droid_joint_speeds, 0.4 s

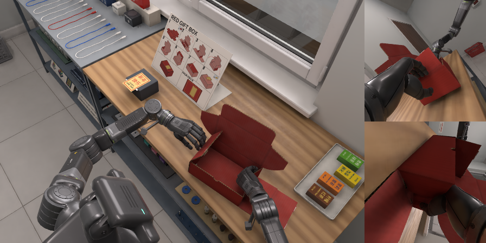R joints 55 46 -62 102 50 -28 -51, 593 -118 41, 82 2 -57, 1 100 5, 0, tips 16 36 124, 21 49 125, 5 47 124, -11 45 120, -27 48 109. L joints 56 38 -44 72 132 -70 -81, 538 118 103, 5 -68 -73, 2 73 -68, 39, tips 15 -17 124, 22 -69 124, 4 -73 124, -12 -76 121, -27 -81 109. Torso joints 232. Base. Camera -34 -258 1115, 50 38 -78, 60 -80 -1

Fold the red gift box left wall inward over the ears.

[0.00, 0.00, 0.00, 0.00, 0.00, 0.00, 0.00, 1.00, 0.000, 0.000, 0.000, 0.000, 0.000, 0.000, 0.000, 0.006, 0.004, 0.000, 0.000, 0.002, 0.000, 0.000, 0.000, 0.35, 0.03, -0.40, 0.16, -0.47, 0.08, 0.41, 0.50, 0.000, 0.007, 0.000, -0.002, -0.017, 0.001, -0.002, -0.006, 0.002, 0.000, -0.011, 0.000, 0.000, -0.005, -0.001, 0.002, 0.000, 0.000, 0.000]
